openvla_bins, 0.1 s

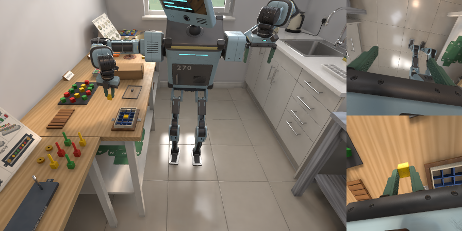R -362 -117 1116, -14 69 71, 99 16 4, 25. L 430 -283 1005, -1 80 60, -100 -4 5, 110. Base. Camera 675, 1 -80 -60

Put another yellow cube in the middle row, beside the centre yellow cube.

139 137 116 130 126 128 53 128 128 128 128 128 128 255 128 128 128
